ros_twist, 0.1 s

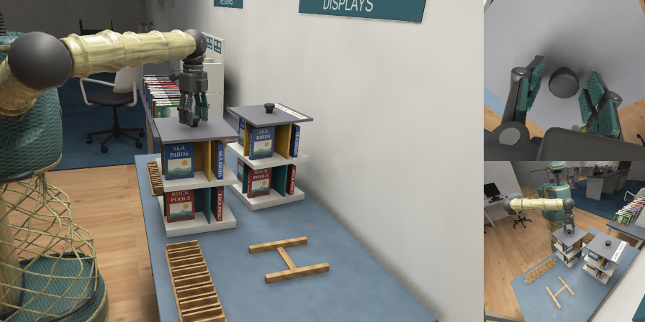R 611 -426 377, 0 0 -100, -87 -50 0, 60. Base. Camera 275 -1562 725, 38 84 -39, 92 -40 4

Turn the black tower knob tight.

twist: {linear: {x: -0.004, y: -0.004, z: 0.093}, angular: {x: 0.00, y: 0.00, z: 0.00}}
gripper: {position: 0.060}
cmd_vel: {linear: {x: 0.000, y: 0.000}, angular: {z: 0.00}}
